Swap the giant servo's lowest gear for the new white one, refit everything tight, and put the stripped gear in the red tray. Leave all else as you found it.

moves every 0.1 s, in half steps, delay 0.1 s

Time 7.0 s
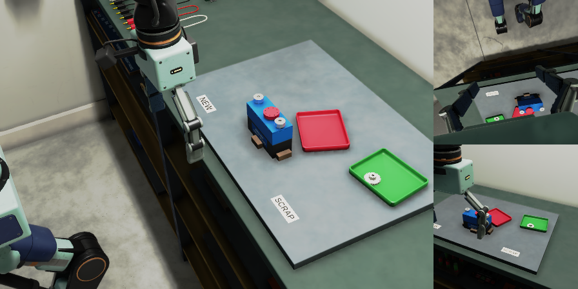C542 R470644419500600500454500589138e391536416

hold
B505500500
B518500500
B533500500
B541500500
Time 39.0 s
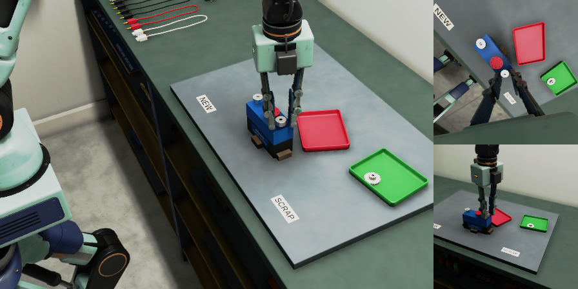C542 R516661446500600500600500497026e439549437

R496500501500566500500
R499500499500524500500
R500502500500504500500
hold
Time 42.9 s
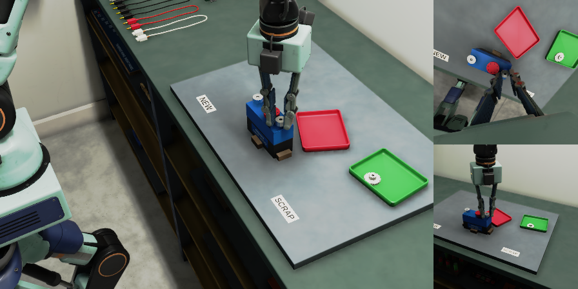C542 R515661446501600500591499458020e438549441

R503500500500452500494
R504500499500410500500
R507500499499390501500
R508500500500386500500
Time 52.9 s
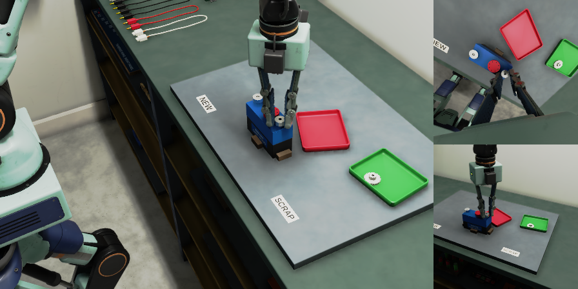C542 R515660446501600500598499481020e438548441

R507500501500388500500
R507500501500386500500
R506500503500384500500e511502472
R504500504499388499500
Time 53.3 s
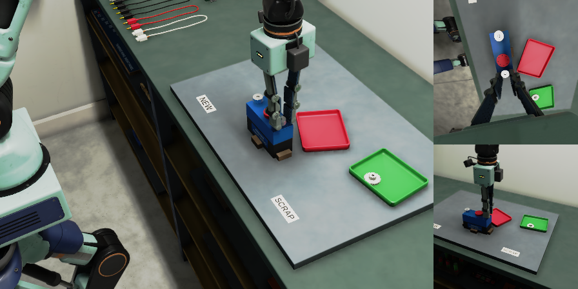C542 R517660447500600500579500562020e440549436

R504498504499396499500
R503496503500434500500
R501496501
R500494500
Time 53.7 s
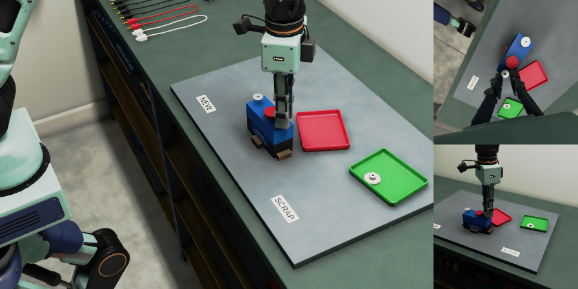C542 R517660447500600500529500596020e441549431

R500494500500500500500
hold
hold
R500500500
R500502500500500500510
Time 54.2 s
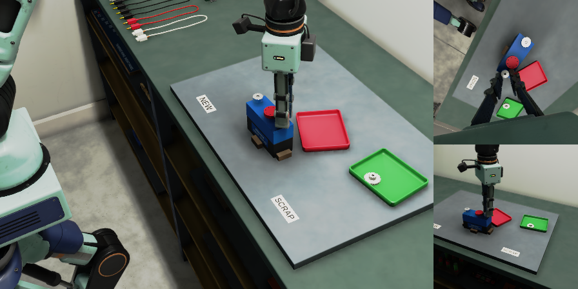C542 R517660447500600500529500596020e441549431

R500502500500500500506
hold
hold
R500500500500508500500
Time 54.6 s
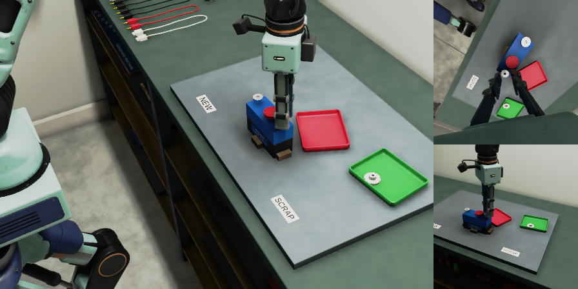C542 R517660447500600500529500596026e441549431

R499500499500548500500
R496502496500590500500
R494502494500610500500
R496500496500612500500
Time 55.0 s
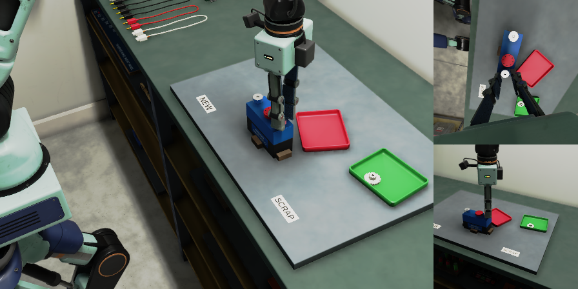C542 R517660447500600500568500574026e441549433

R494500497500614500500
R493500499500612500500
R493500499501614499500
R493500501501608499490
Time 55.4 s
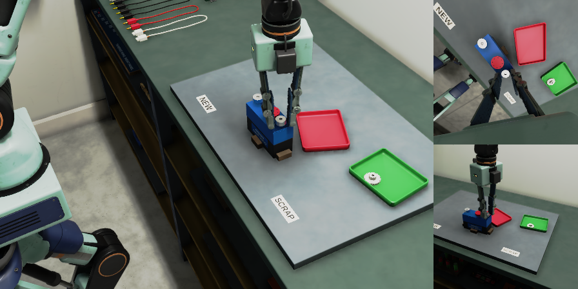C542 R516660446500600500600500498026e439549438

R496500501500568500500
hold
hold
R500500500500492500500
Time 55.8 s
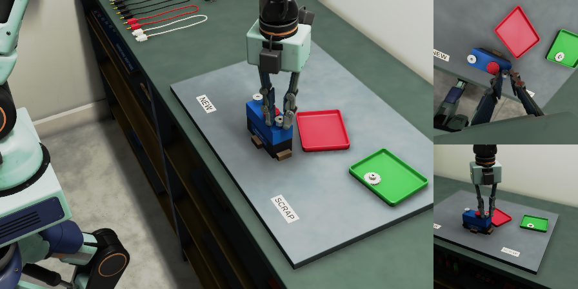C542 R515660446501600500591499458020e437548442

R503500500500452500494e504500482
R504500499500410500500
R506498500500390500500
R507498501500388500500
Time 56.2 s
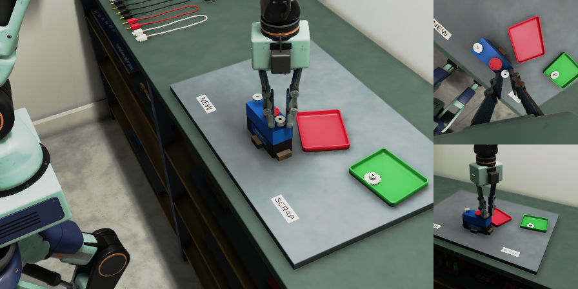C542 R516660446500600500600500502020e438549438

R507498501500386500500
R506500503500386500500
R504498504499388499500
R503498506499396499500
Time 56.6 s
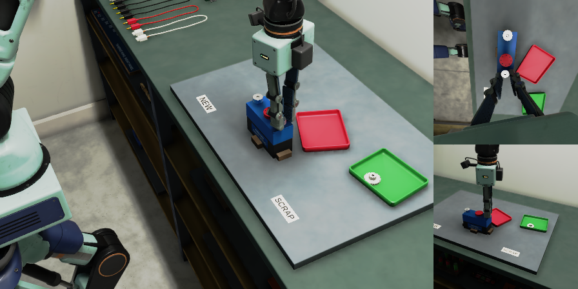C542 R517660447500600500564500577020e440549434

R501496504500434500500
R501496501500476500500
hold
hold
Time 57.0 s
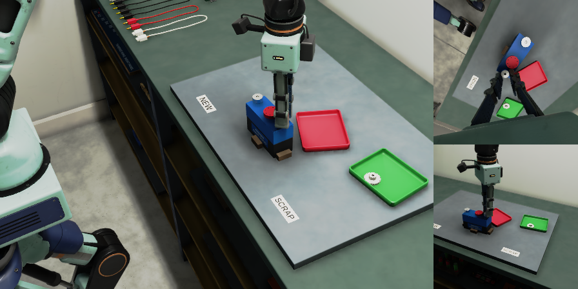C542 R517660448500600500529500596020e441549432

hold
R501500499500500500510
R501500499500500500506
hold
hold
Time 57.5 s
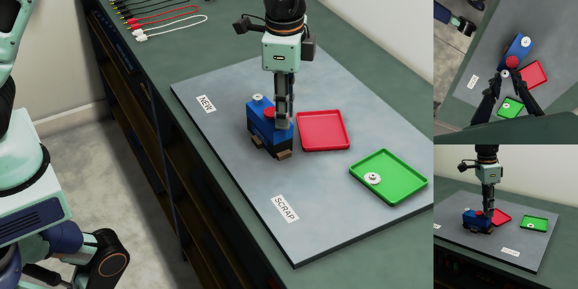C542 R517660447500600499529500596026e441549432

R497502500500508500500
R497502497501548501500
R497500497503590500500
R496500496500610500500
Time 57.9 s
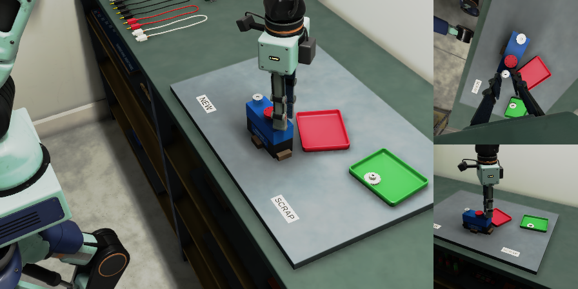C542 R517660447500600500551500586026e441549432

R493500496500614500500
R494500497500614500500
R493500499500614500500
R493500501500612500500e493498516
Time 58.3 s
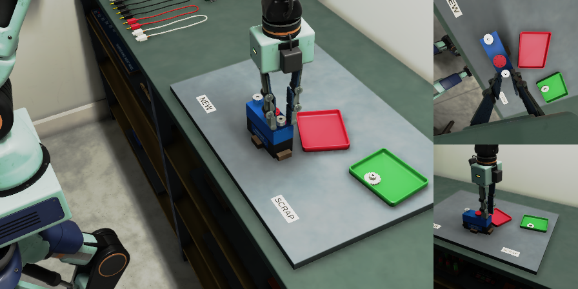C542 R516660446500600500598500517026e439549437

R494500500500604500490
R497500500500566500500
R499500501500524500500
hold
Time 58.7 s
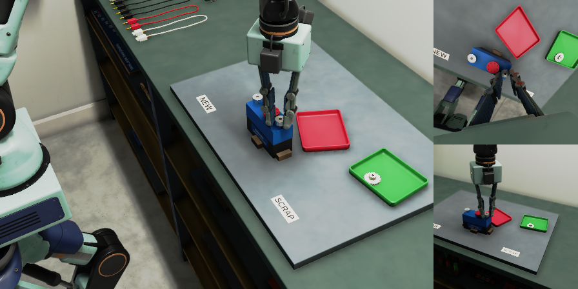C542 R515660446500600500591500458020e438548440

R499500501500492500500
R501500501500450500494
R504500499500408500500
R506500500500388500500
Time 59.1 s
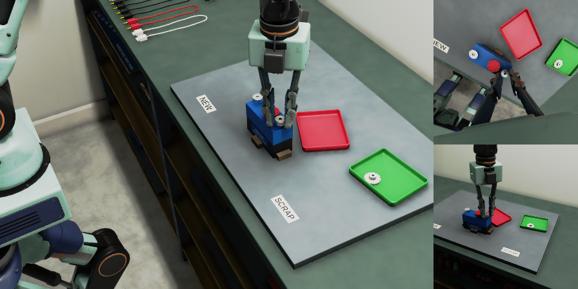C542 R515660446500600500598500480020e438548440

R506500503500384500500
R506500503500386500500
R504500504500386500500
R503500506500386500500
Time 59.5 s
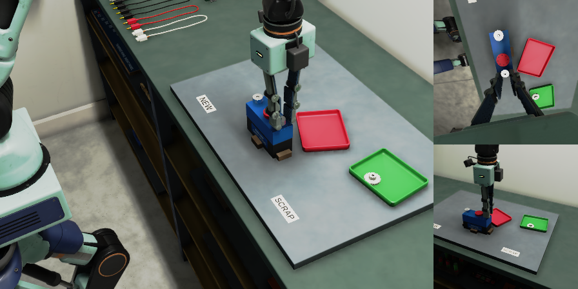C542 R517660446500600500579500562020e440549435

R503500506500396500500
R501498504500434500500
R500496503
R500494500
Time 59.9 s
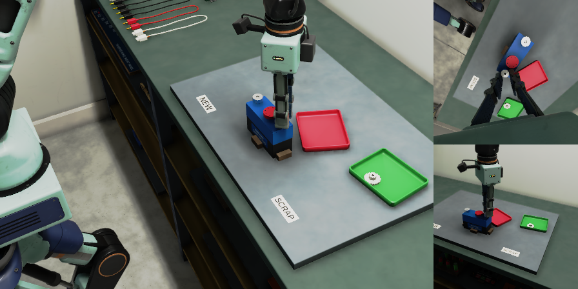C542 R517660447500600500529500596020e441549432

R500496500500500500500
hold
hold
R500500500
R500502500500500500510
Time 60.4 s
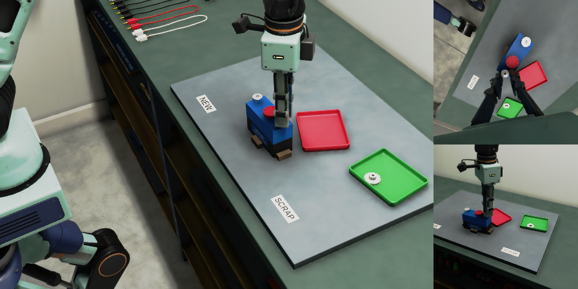C542 R517660447500600500529500596020e441549432

R500502500500500500506
hold
hold
R500502500500508500500
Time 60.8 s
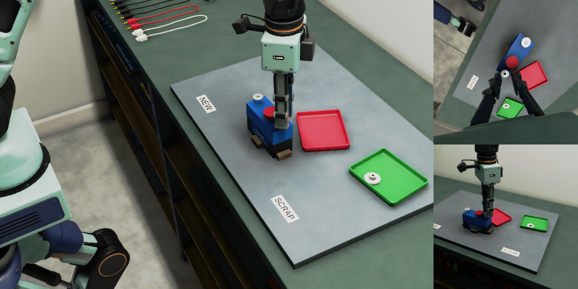C542 R517660447500600500529500596026e441549432

R499500496500548500500
R497500494501590501500
R496500496501608499500
R494500497500612500500
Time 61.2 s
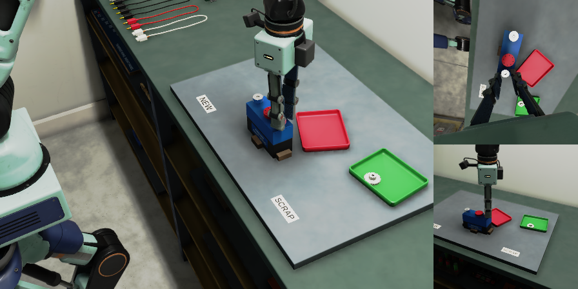C542 R517660447500600500568500573026e440549434

R493500499500612500500
R496500499500612500500e493498516
R494500500500614500500
R493500501500606500490
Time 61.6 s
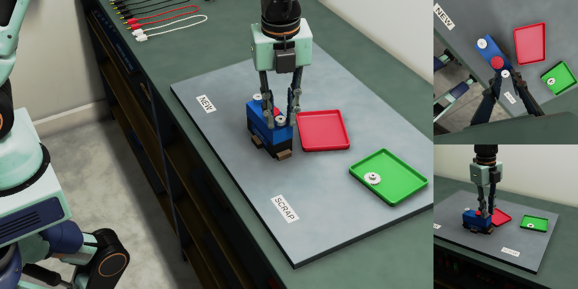C542 R516660446500600500600500497026e439549438

R496500501500566500500
hold
hold
R500500500500500500500
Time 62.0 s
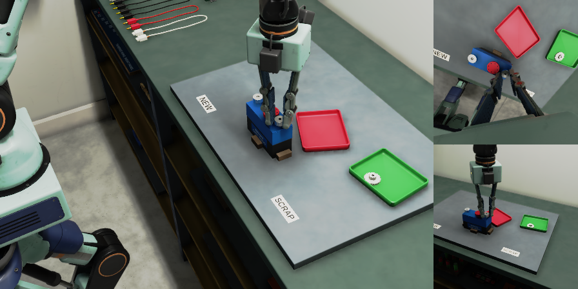C542 R515660446500600500591500458020e438548441

R500500500500500500494
R500500500500492500500
R503500500500452500500
R504500499500410500500
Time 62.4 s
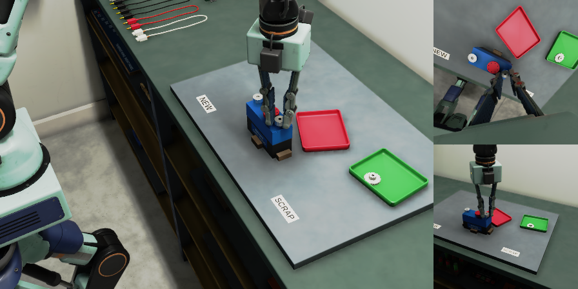C542 R515660446500600500593500464020e438548441

R507500499500390500500
R507500501500388500500
R507500501500388500500
R506500503500390500500
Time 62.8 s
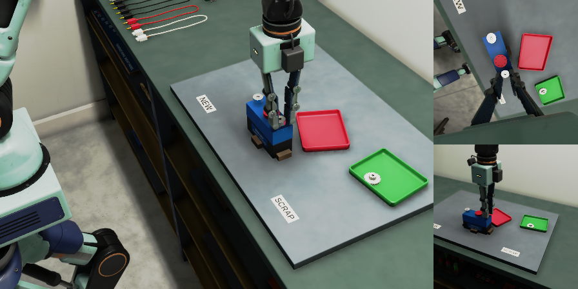C542 R516660446500600500590500544020e439549436

R504500504500388500500
R503498506499394499500
R501496504500434500500
R501496501500478500500
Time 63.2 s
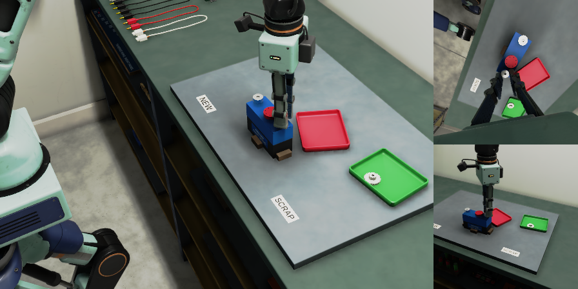C542 R517660447500600500533500594020e441549432

hold
hold
R497486497500506500500
R491476489500512500500
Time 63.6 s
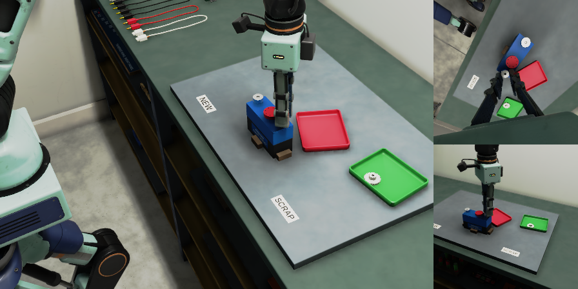C542 R517659447500600500530500596020e441549432

R477482466500526500500
R463496444500540500500
R455510429501552501500
R452526429501560501500
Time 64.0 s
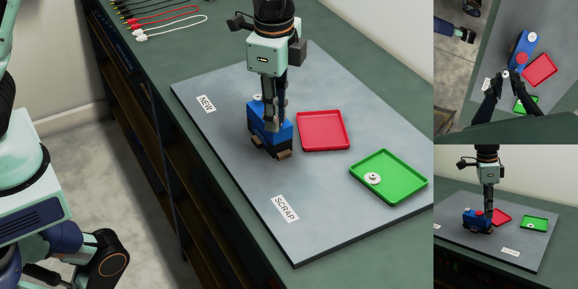C542 R511656438501600500551500586020e435545430

R466556449500562500500
R483580475500562500500
R494584492499552501500
R499570499499540501500e537522506
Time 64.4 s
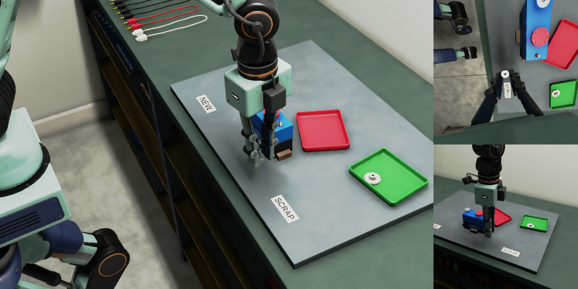C542 R505670429500600501584500554020e434545429

R500546500500522500500
R501526499501510499511
R500510500
R500502500
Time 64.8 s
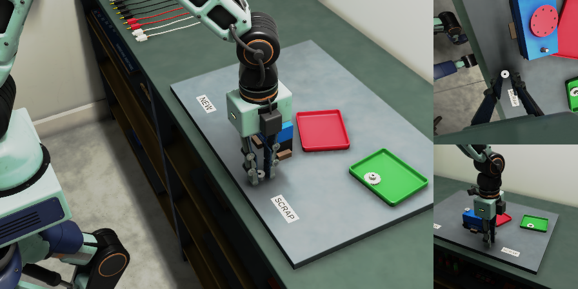C542 R505679429500600501591500540026e441549429

hold
R500500500
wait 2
R500480500500504500500
R500456500500510500500
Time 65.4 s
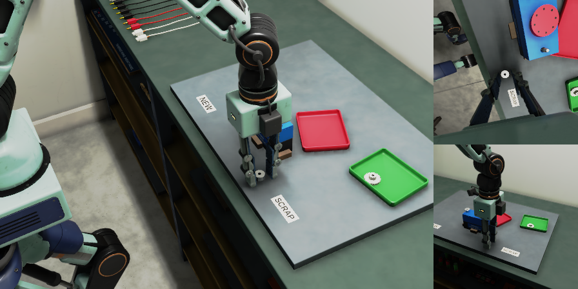C542 R505679429500600501591500540031e441549429

R501428501500524500500
R500416506499536501500
R499422524499544501500
R500436548500548500500
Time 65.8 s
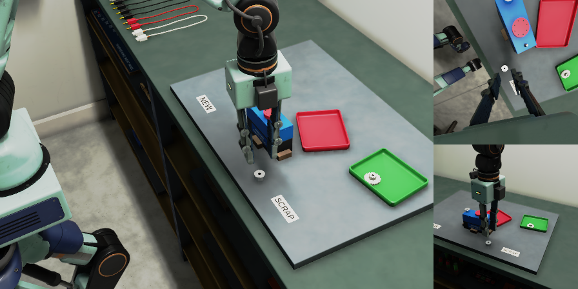C542 R505663430500600500598500520031e433544430

R503464574500546500500
R504486589500544500500
R504500598501544501500
R504500598501542501500
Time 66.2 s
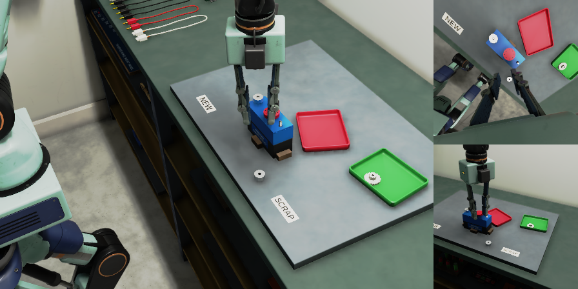C542 R506656447501600500599499485031e429543436

R503500591500538500500
R503502582500534500500
R502508552500524500500
R503510528503516500500
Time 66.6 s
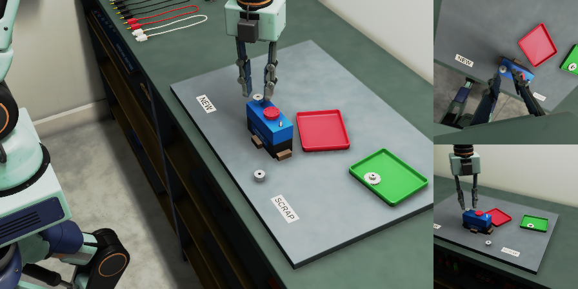C542 R506656465500600499591500459031e431546444

R500508511503508500500
hold
R500500500
hold
hold
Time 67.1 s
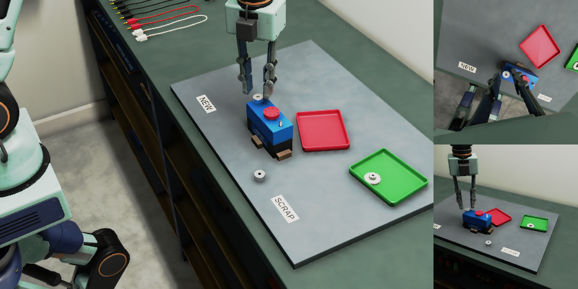C542 R507658468500600500589500455031e432547446

R500504497
R500508497
R500510497
R500512500
